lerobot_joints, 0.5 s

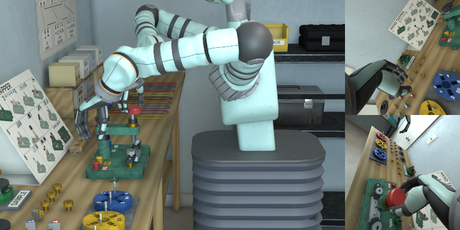R joints 111 44 -85 127 85 -66 87, 364 53 186, 1 0 -100, 65 76 1, 44, tips 13 9 105, 20 66 106, 5 66 105. L joints 60 124 -62 114 137 -48 -6, 403 454 218, 0 0 -100, -94 34 0, 19, tips 13 -24 105, 20 -55 105, 5 -55 105. Torso joints 253. Base. Camera 127 1760 617, 6 -96 -26, -100 -6 -1
{"right_j1.pos": 110.6, "right_j2.pos": 43.8, "right_j3.pos": -84.8, "right_j4.pos": 126.5, "right_j5.pos": 85.4, "right_j6.pos": -66.4, "right_j7.pos": 86.7, "right_grip.pos": 55, "right_thumb_x.pos": 13.0, "right_thumb_y.pos": 8.9, "right_thumb_z.pos": 104.7, "right_index_x.pos": 20.3, "right_index_y.pos": 66.0, "right_index_z.pos": 105.5, "right_middle_x.pos": 5.4, "right_middle_y.pos": 65.7, "right_middle_z.pos": 105.3, "left_j1.pos": 60.4, "left_j2.pos": 123.7, "left_j3.pos": -62.0, "left_j4.pos": 113.5, "left_j5.pos": 137.5, "left_j6.pos": -48.2, "left_j7.pos": -6.1, "left_grip.pos": 23, "left_thumb_x.pos": 12.5, "left_thumb_y.pos": -23.9, "left_thumb_z.pos": 104.6, "left_index_x.pos": 20.1, "left_index_y.pos": -55.4, "left_index_z.pos": 105.2, "left_middle_x.pos": 5.3, "left_middle_y.pos": -54.9, "left_middle_z.pos": 105.0, "t1.pos": 252.9, "forward.pos": 0.0, "left.pos": 0.0, "turn_left.pos": 0.0}

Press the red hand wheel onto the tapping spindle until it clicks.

{"right_j1.pos": 110.1, "right_j2.pos": 43.5, "right_j3.pos": -85.1, "right_j4.pos": 126.7, "right_j5.pos": 84.4, "right_j6.pos": -66.6, "right_j7.pos": 87.2, "right_grip.pos": 35, "right_thumb_x.pos": 16.1, "right_thumb_y.pos": 46.0, "right_thumb_z.pos": 93.7, "right_index_x.pos": 18.2, "right_index_y.pos": 46.9, "right_index_z.pos": 101.5, "right_middle_x.pos": 4.4, "right_middle_y.pos": 47.7, "right_middle_z.pos": 99.3, "left_j1.pos": 60.4, "left_j2.pos": 123.7, "left_j3.pos": -62.0, "left_j4.pos": 113.5, "left_j5.pos": 137.5, "left_j6.pos": -48.2, "left_j7.pos": -6.1, "left_grip.pos": 24, "left_thumb_x.pos": 12.4, "left_thumb_y.pos": -23.1, "left_thumb_z.pos": 104.4, "left_index_x.pos": 20.1, "left_index_y.pos": -55.6, "left_index_z.pos": 105.3, "left_middle_x.pos": 5.2, "left_middle_y.pos": -54.7, "left_middle_z.pos": 104.6, "t1.pos": 253.0, "forward.pos": 0.1, "left.pos": 0.0, "turn_left.pos": 0.0}
